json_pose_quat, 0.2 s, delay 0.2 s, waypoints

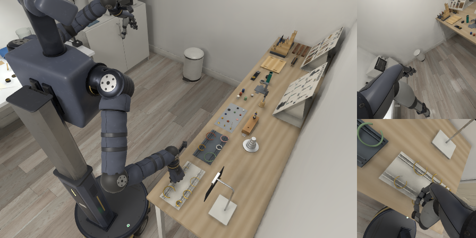R 121 -429 831, 10 48 -87, -18 -85 -49, 0, tips 18 40 106, 20 52 108, 6 44 67, -10 41 60, -21 40 54. L 546 42 1322, 0 0 -100, -100 0 0, 96, tips 15 12 123, 21 -106 124, 4 -106 125, -13 -107 122, -28 -104 102. Base. Camera -421 -689 1945, 61 27 -74, 43 -90 3
{"right": {"position": [0.121, -0.429, 0.831], "rotation": [0.253, -0.962, 0.102, -0.025], "gripper": 0.000, "thumb": [0.018, 0.040, 0.106], "index": [0.020, 0.052, 0.108], "middle": [0.006, 0.044, 0.067], "ring": [-0.010, 0.041, 0.060], "little": [-0.021, 0.040, 0.054]}, "left": {"position": [0.546, 0.042, 1.322], "rotation": [0.000, 0.707, -0.707, 0.000], "gripper": 0.096, "thumb": [0.015, 0.012, 0.123], "index": [0.021, -0.106, 0.124], "middle": [0.004, -0.106, 0.125], "ring": [-0.013, -0.107, 0.122], "little": [-0.028, -0.104, 0.102]}, "base": [0.000, 0.000, 0.000]}

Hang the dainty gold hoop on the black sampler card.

{"right": {"position": [0.121, -0.427, 0.826], "rotation": [0.264, -0.961, 0.080, -0.024], "thumb": [0.018, 0.042, 0.105], "index": [0.020, 0.049, 0.106]}, "left": {"position": [0.547, 0.043, 1.321]}}
